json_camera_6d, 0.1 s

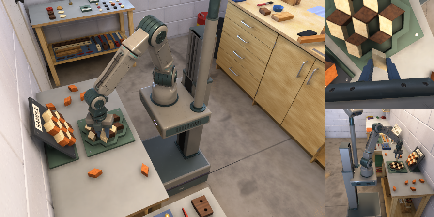R -274 119 1151, -2 71 71, 100 8 -5, 30. Base. Camera 993, 2 -70 -71
{"arm": {"position": [-0.274, 0.119, 1.151], "rotation": [0.088, -0.704, 0.704, 0.996, 0.076, -0.048], "gripper": 0.030}, "base": [0.000, 0.000, 0.000]}

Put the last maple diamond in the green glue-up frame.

{"arm": {"position": [-0.282, 0.108, 1.170], "rotation": [0.088, -0.707, 0.702, 0.996, 0.077, -0.047], "gripper": 0.022}, "base": [0.000, 0.000, 0.000]}
